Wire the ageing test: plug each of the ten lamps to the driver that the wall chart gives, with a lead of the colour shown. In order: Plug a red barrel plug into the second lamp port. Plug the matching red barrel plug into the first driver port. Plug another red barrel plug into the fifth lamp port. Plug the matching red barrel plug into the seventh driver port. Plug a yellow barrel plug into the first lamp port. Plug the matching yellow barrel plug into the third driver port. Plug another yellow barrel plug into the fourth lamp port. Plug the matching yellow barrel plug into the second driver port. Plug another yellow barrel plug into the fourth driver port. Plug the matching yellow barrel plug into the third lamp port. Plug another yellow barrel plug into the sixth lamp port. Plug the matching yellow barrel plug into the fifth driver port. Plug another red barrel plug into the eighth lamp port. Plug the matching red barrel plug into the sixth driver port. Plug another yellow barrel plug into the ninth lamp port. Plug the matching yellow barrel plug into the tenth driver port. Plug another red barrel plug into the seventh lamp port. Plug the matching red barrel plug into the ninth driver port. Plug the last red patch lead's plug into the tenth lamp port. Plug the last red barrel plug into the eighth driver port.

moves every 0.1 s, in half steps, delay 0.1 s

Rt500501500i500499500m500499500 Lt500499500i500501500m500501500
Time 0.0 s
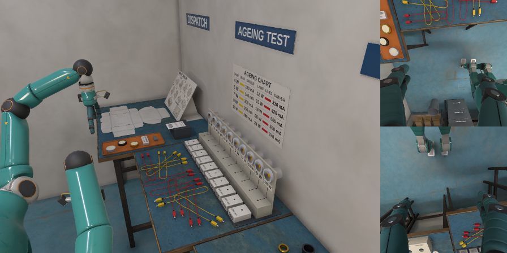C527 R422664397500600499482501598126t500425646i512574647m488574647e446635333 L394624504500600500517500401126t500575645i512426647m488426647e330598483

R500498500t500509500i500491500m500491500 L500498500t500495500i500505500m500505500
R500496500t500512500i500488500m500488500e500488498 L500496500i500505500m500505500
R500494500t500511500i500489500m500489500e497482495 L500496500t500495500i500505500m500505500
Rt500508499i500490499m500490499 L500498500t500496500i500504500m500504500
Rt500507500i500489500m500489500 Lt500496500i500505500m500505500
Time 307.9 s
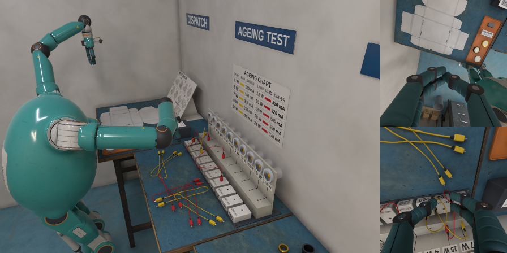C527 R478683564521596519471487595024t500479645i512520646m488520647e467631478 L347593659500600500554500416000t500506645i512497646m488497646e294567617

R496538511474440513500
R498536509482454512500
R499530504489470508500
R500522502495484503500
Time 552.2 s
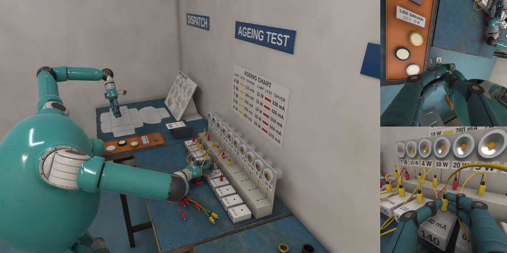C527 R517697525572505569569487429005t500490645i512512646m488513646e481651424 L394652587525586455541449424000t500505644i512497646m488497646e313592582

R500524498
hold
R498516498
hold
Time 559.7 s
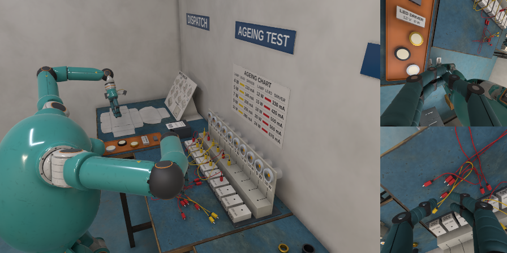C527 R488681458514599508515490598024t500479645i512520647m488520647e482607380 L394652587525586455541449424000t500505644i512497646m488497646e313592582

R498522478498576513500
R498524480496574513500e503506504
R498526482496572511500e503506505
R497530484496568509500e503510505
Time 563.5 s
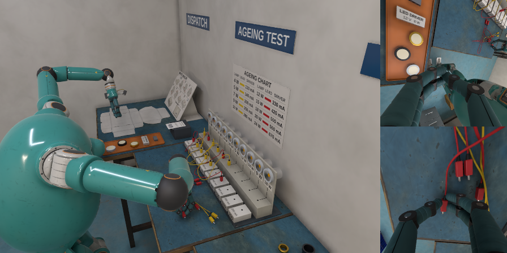C527 R486705451502600495588501548006t500489644i512512646m488512646e484620384 L394652587525586455541449424000t500505644i512497646m488497646e313592582

R502462508502498498500
R505444515505494497500e499466494
R511424522509492496500
R516412529513488493500
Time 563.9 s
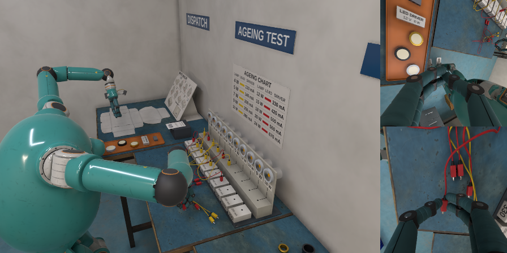C527 R487695453503600498586498550006t500490644i512512646m488512647e484615383 L394652587525586455541449425000t500505644i512497646m488497646e313592582

R520406539516484489500
R523408542520480488500
R525406544522478487500
R527404542522480486500
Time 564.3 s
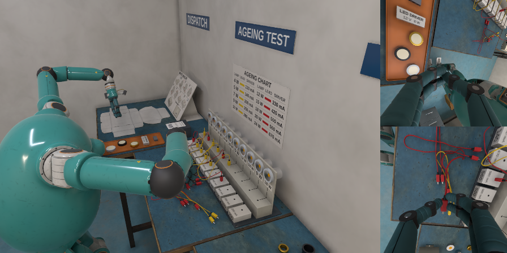C527 R492675462511599512579484560005t500490644i512512646m488512647e482607381 L394652587525586455541449424000t500505644i512497646m488497646e313592582

R526402538521480484500e488464490
R525402532521480484500
R524400526519480482500
R520400520519480482500
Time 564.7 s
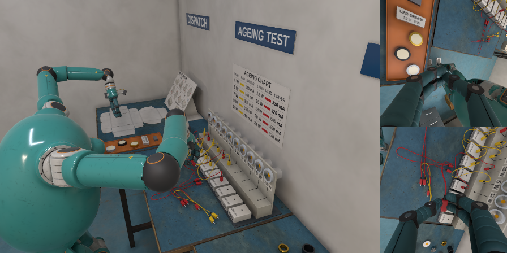C527 R497653470519594530566465567005t500490644i512512646m488512647e480600378 L394652587525586455541449424000t500505644i512497646m488497646e313592582

R518394519521480482500
R517396513520482480500
R514396509518482478500
R511394506518484478500e482474483
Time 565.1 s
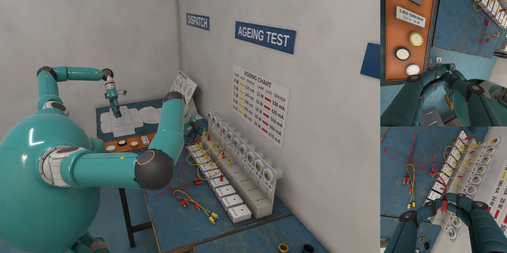C527 R502631474527585546550447569005t500490644i512512646m488512647e477595375 L394652587525586455541449424000t500505644i512497646m488497646e313592582

R509392504518484478500e482476483
R509394502518484478500e485484485
R508392500518484476500e485484487
R506394501518484476500e486482491
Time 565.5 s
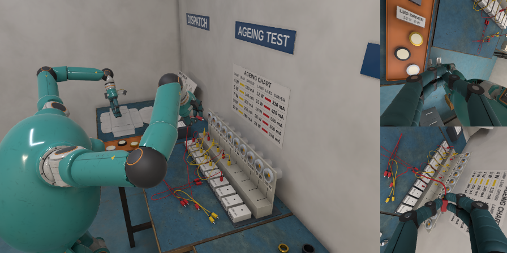C527 R504607475533573560531431566005t500490644i512512646m488512647e473591371 L394652587525586455541449424000t500505644i512497646m488497646e313592582

R504392499517486474500
R504394497515486475500
R504394497515488475500
R502396500515488475500
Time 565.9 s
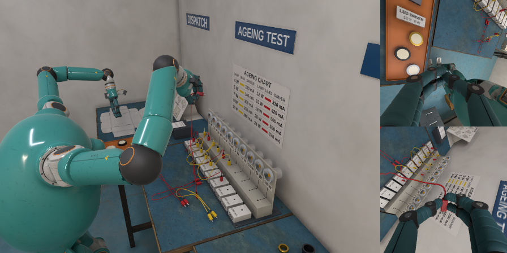C527 R505586476538560571513421560005t500490644i512512646m488512647e471588370 L394652587525586455541449425000t500505644i512497646m488497646e313592582

R502404500514490477500
R502414498513492481500
R500428498510496488500
R500440500505498493500
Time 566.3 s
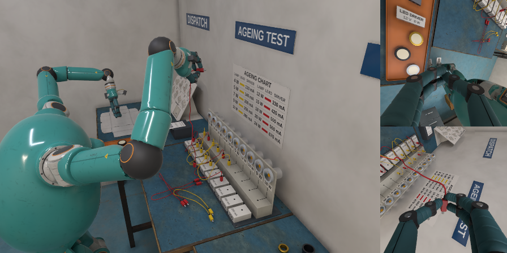C527 R506565476541546579495415552005t500490644i512512646m488512647e471585372 L394652587525586455541449424000t500505644i512497646m488497646e313592582

R500456500e502482518
R500468500e498484511
R500478500
R500484500502500500500
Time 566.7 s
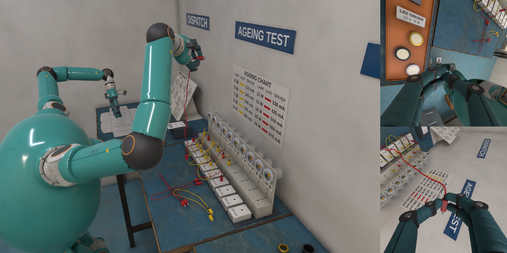C527 R506555475541543580492414550005t500490644i512512646m488512647e472582376 L394652587525586455541449424000t500505644i512497646m488497646e313592582

hold
hold
hold
hold
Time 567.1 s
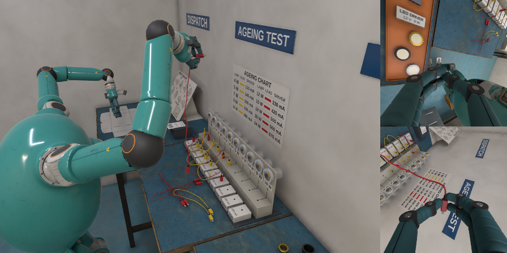C527 R506553476541542581492413549005t500490644i512512646m488512647e472581376 L394652587525586455541449424000t500505644i512497646m488497646e313592582

R500500500
hold
hold
hold
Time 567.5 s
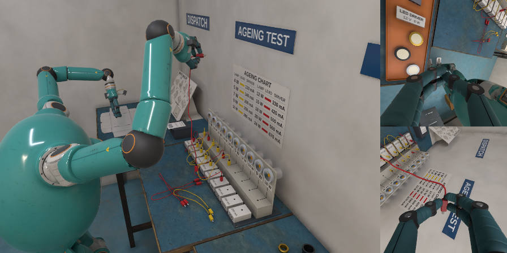C527 R506552475541542581492413549005t500490644i512512646m488512647e472581376 L394652587525586455541449424000t500505644i512497646m488497646e313592582

hold
hold
hold
hold
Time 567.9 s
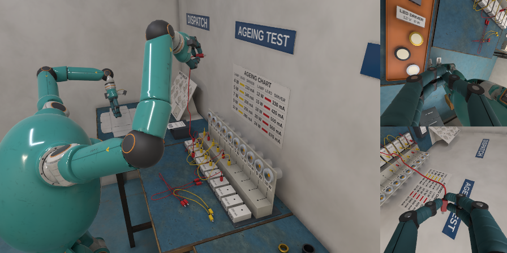C527 R506552476541542581492413549005t500490644i512512646m488512647e472581376 L394652587525586455541449424000t500505644i512497646m488497646e313592582

hold
hold
hold
hold
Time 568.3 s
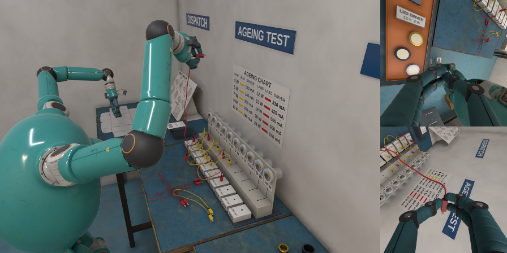C527 R506552476541542581492413549005t500490644i512512646m488512647e472581376 L394652587525586455541449424000t500505644i512497646m488497646e313592582

hold
hold
hold
hold
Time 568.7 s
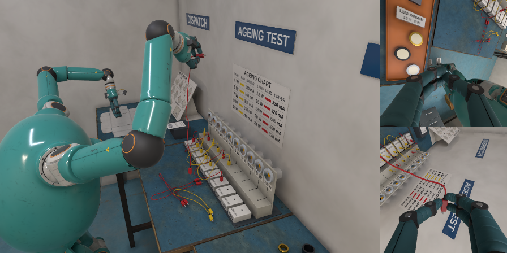C527 R506552476541542581492413549005t500490644i512512646m488512647e472581376 L394652587525586455541449424000t500505644i512497646m488497646e313592582

hold
hold
hold
hold
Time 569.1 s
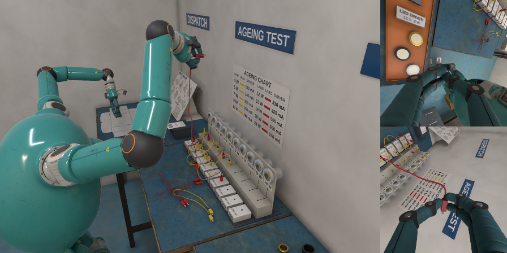C527 R506553476541542581492413549005t500490644i512512646m488512647e472581376 L394652587525586455541449424000t500505644i512497646m488497646e313592582

hold
hold
hold
hold
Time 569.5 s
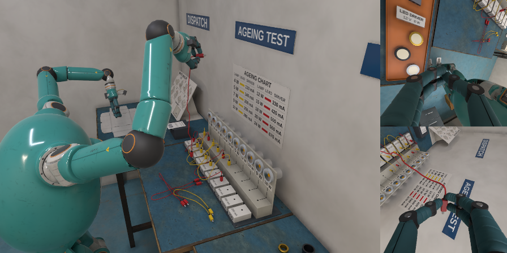C527 R506553476541542581492413549005t500490644i512512646m488512647e472581376 L394652587525586455541449424000t500505644i512497646m488497646e313592582

hold
hold
hold
hold
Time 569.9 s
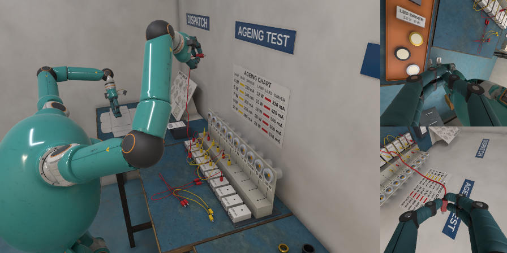C527 R506552476541542581492413549005t500490644i512512646m488512647e472581376 L394652587525586455541449424000t500505644i512497646m488497646e313592582

hold
hold
hold
hold
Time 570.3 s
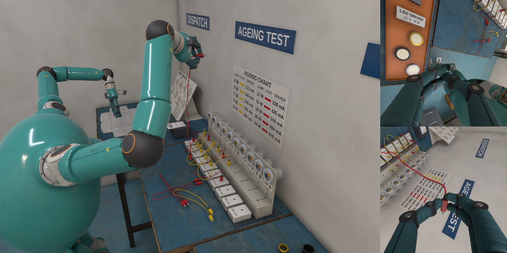C527 R506552476541542581492413549005t500490644i512512646m488512647e472581376 L394652587525586455541449424000t500505644i512497646m488497646e313592582

hold
hold
hold
hold
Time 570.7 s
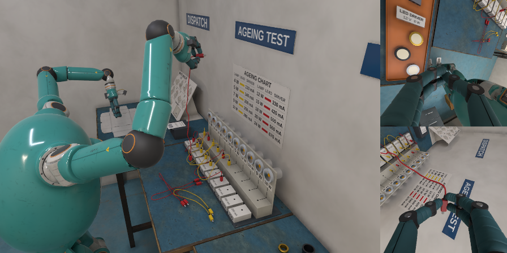C527 R506552476541542581492413549005t500490644i512512646m488512647e472581376 L394652587525586455541449424000t500505644i512497646m488497646e313592582

hold
hold
hold
hold
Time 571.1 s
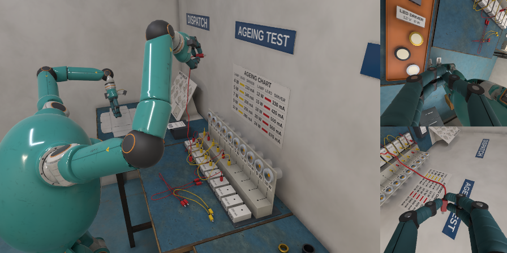C527 R506553476541542581492413549005t500490644i512512646m488512647e472581376 L394652587525586455541449424000t500505644i512497646m488497646e313592582

hold
hold
hold
hold
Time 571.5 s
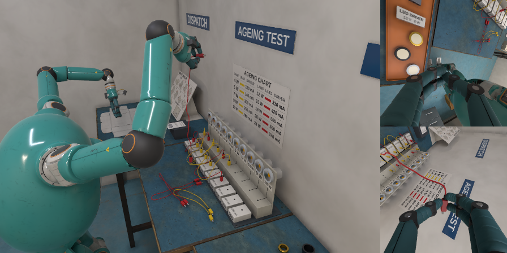C527 R506553476541542581492413549005t500490644i512512646m488512647e472581376 L394652587525586455541449424000t500505644i512497646m488497646e313592582

hold
hold
hold
hold
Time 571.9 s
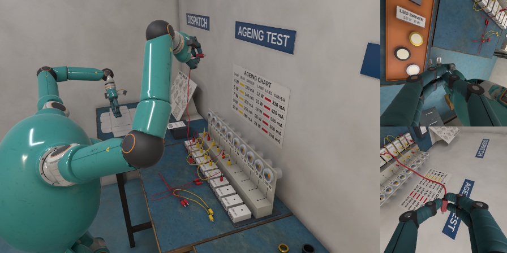C527 R506553476541542581492413549005t500490644i512512646m488512647e472581376 L394652587525586455541449424000t500505644i512497646m488497646e313592582

hold
hold
hold
hold
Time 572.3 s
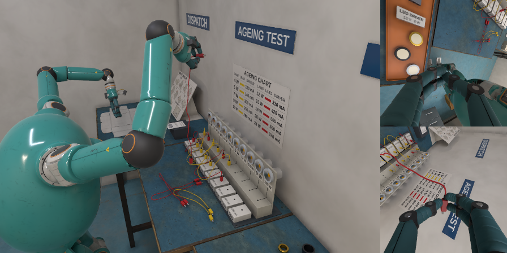C527 R506553476541542581492413549005t500490644i512512646m488512647e472581376 L394652587525586455541449424000t500505644i512497646m488497646e313592582

hold
hold
hold
hold
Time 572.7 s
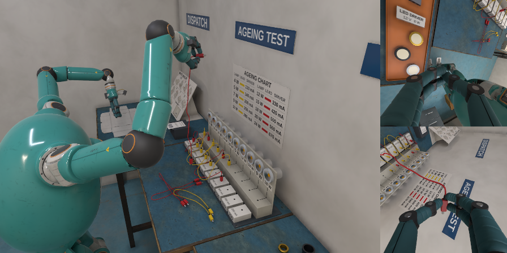C527 R506553476541542581492413549005t500490644i512512646m488512647e472581376 L394652587525586455541449424000t500505644i512497646m488497646e313592582

hold
hold
hold
hold
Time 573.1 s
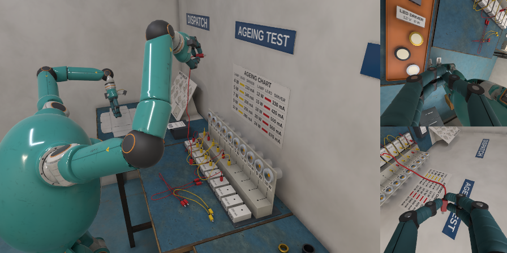C527 R506553476541542581492413549005t500490644i512512646m488512647e472581376 L394652587525586455541449424000t500505644i512497646m488497646e313592582

hold
hold
hold
hold
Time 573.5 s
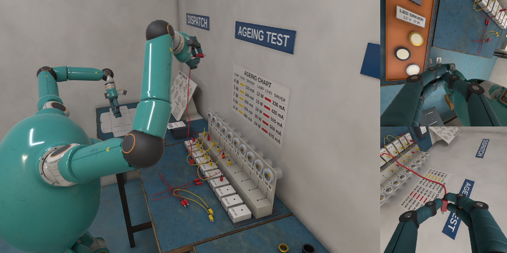C527 R506553476541542581492413549005t500490644i512512646m488512647e472581376 L394652587525586455541449424000t500505644i512497646m488497646e313592582

hold
hold
hold
hold
